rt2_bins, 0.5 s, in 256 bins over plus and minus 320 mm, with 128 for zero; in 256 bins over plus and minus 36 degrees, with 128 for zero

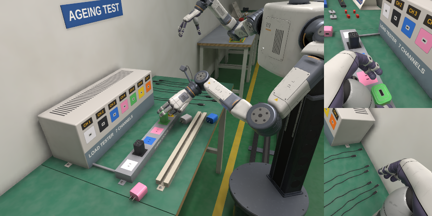R 356 -485 344, 0 0 -100, 100 0 0, 96, tips 15 -12 123, 21 106 124, 4 106 125, -13 107 122, -28 104 102. L 609 -24 105, 56 -42 -72, -64 -77 -5, 55, tips 15 -12 125, 23 -82 126, 6 -81 125, -10 -40 63, -22 -40 58. Base. Camera 725 856 608, -10 -87 -49, -99 16 -7

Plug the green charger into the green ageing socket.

0 128 128 128 128 128 128 0 128 128 128 128 128 128 128 128 128 128 128 128 128 128 128 128 128 130 140 142 122 111 128 128 128 128 128 128 128 128 128 128 128 129 128 128 128 128 128 128
